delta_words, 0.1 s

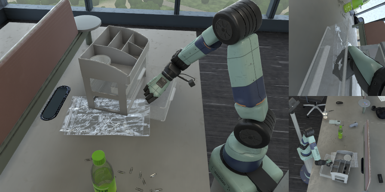R 22 761 834, -44 87 23, -51 -3 -86, 0, tips 18 36 106, 19 54 108, 7 44 68, -10 41 61, -21 40 55. Camera 776, 0 66 75, 100 0 0

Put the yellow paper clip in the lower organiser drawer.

R right 0 tipaway 0 open 3t500496500i500503500r500499501l500500500
